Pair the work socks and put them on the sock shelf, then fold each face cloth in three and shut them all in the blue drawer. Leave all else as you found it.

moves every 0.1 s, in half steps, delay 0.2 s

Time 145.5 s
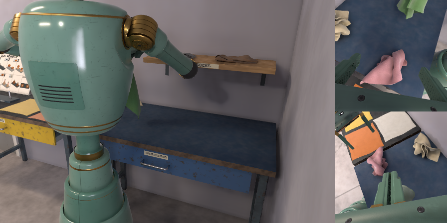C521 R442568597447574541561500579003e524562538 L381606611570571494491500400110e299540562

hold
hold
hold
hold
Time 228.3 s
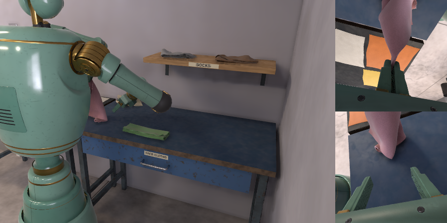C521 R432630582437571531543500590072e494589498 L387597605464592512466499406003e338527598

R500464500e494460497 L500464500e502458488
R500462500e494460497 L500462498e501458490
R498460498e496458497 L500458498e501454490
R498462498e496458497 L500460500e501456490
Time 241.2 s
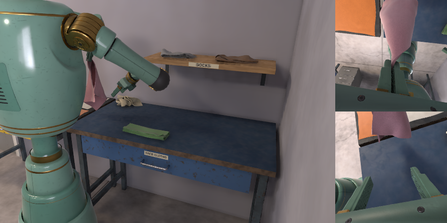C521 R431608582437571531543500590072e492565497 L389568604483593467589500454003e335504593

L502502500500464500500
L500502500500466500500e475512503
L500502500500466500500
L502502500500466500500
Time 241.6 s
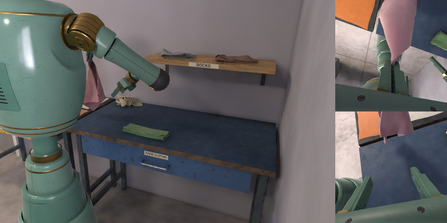C521 R431608582437571530543500590072e492565497 L390569604493593463598500480003e330506594

L502502500500468500500
L500502500500468498500
L500502500500468498500
L500502500500470500500
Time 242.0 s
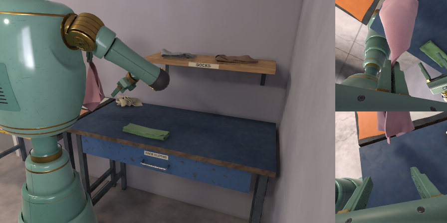C521 R431608582437571531543500590072e492564497 L390569604502593463600500505003e325507595

L502502498500472500500
L502502498500472500500
L500504498500474500500
L500504500500476500500
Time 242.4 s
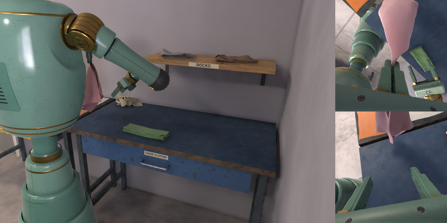C521 R431608582437571530543500590072e492564497 L391570604510593464597499526003e321506595

L500502502500476500500
L502502500500478500500
L500502500500480500500
L500502500500480500500
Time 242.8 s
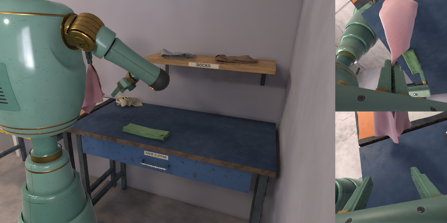C521 R431608582437571530543500590072e492564497 L391571604517593467590500545003e317505595

L500502498500482500500
L500502498500482500500
L500502498500484498500
L500502500502486498500
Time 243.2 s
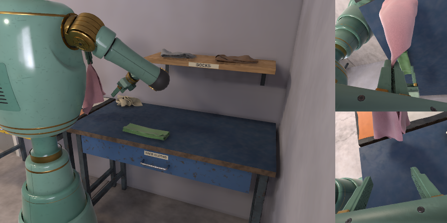C521 R431608582437571530543500590072e492564497 L392572604522593470580500559003e315505595

L500502500500488500500
L500502500500488500500
L500504500500490500500
L500504500500492500500
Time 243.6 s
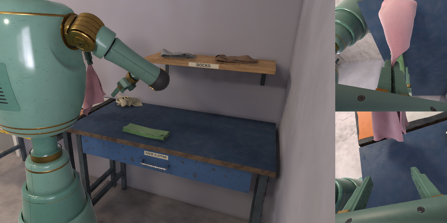C521 R431608582437571531543500590072e492564497 L392573604526593473573499568003e312504595

L500502498500492500500
L500502498500492500500
hold
L500502498500496500500
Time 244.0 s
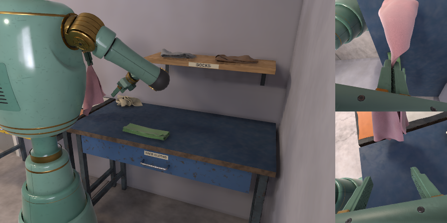C521 R431608582437571531543500590072e492564497 L392574604528593474569499572003e312504594

L500502498500496500500
L500502500500496500500
hold
hold
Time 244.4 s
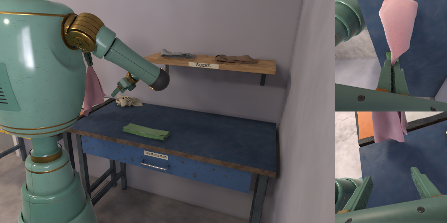C521 R431608582437571530543500590072e492564497 L393574604529593476566499575003e311504594

hold
hold
L498500498500498500500
hold
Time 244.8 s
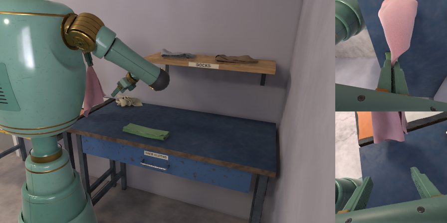C521 R431608582437571531543500590072e492564497 L393575604529593476565500576003e311504594

hold
hold
hold
hold
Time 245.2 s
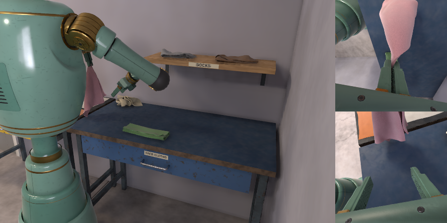C521 R431608582437571531543500590072e492564497 L392575604529593476564500576003e311504594

hold
hold
hold
hold
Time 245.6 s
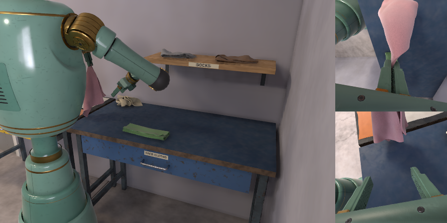C521 R431608582437571531543500590072e492564497 L392575604529593476564500577003e311504594

hold
hold
hold
hold
hold
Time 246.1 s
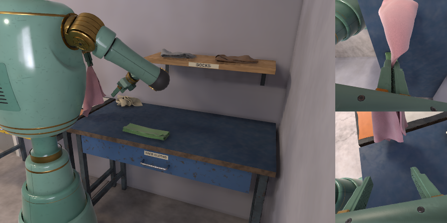C521 R431608582437571531543500590072e492564497 L392575604529593476564500577003e311504594

hold
hold
hold
hold
hold
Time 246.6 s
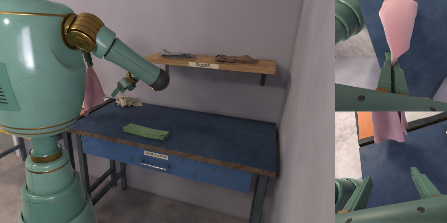C521 R431608582437571531543500590072e492564497 L392575604529593476564500577003e311504594

hold
hold
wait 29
R489502519503498508467
R478506537506498515500
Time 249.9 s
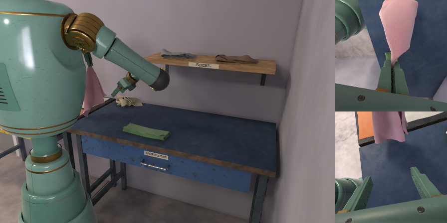C521 R431608582437571531543500590072e492564497 L392575604529593476564500577003e311504594

R474506543508498517500
R472506542508496517500 L500500500
R474506543508496517500
R474508543508498517500
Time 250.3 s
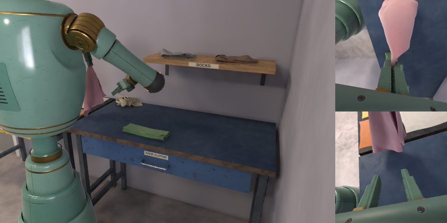C521 R427609589428562532541501591039e487568502 L392575604529593476564500577003e311504594

R476508543508498517500
R476508543508498515500
R473508545508498515500
R474506541508498515500
